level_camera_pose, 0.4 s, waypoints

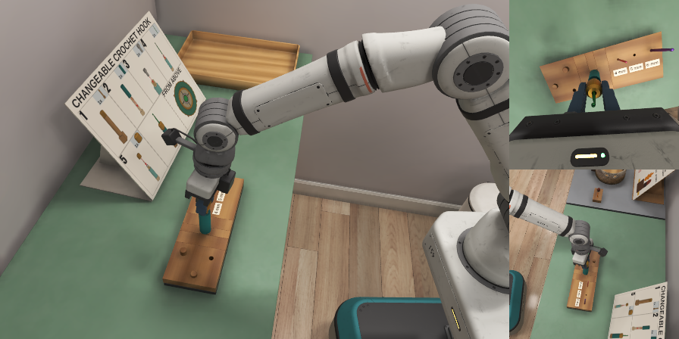R -68 660 518, -13 99 5, 34 0 94, 24. Camera 1590, 4 73 68, 100 -5 0
R483665379487599505534500594024

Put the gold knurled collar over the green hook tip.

R482666380490599504534500594000
